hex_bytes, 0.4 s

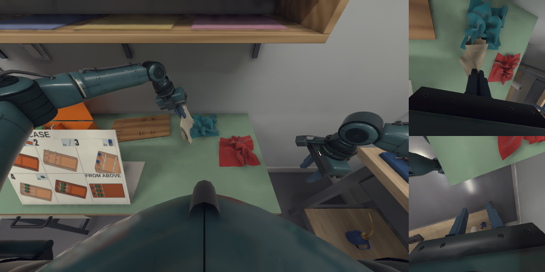R 350 425 217, -1 100 -1, 10 1 100, 41. L -96 384 468, 33 94 9, 94 -33 -5, 3. Base. Head 0 48. Camera 577, 0 74 67, 100 0 0

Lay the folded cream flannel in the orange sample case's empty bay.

8008008008008008009FD800800800800800800FFF80198D800800800
